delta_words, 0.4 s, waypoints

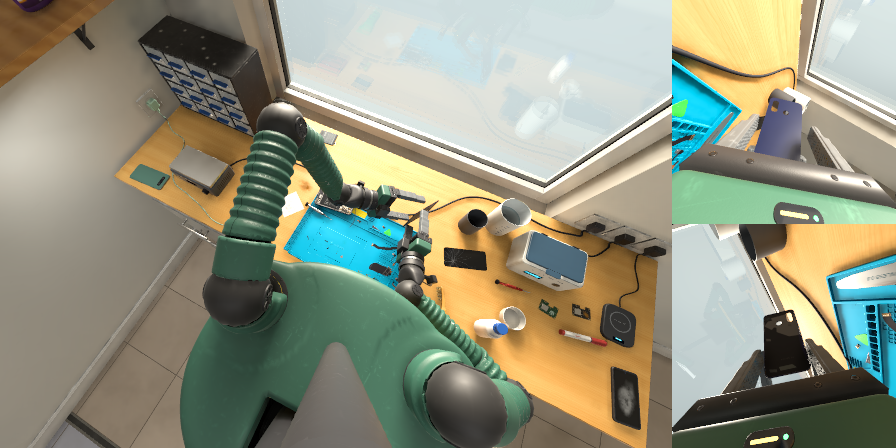R 255 771 305, 27 35 90, -35 90 -25, 72. L 252 783 358, 94 35 -3, 34 -91 25, 84. Camera 921, 0 93 36, 100 0 0

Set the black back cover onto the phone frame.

R right 0 close 8 L right 11 down 2 near 7
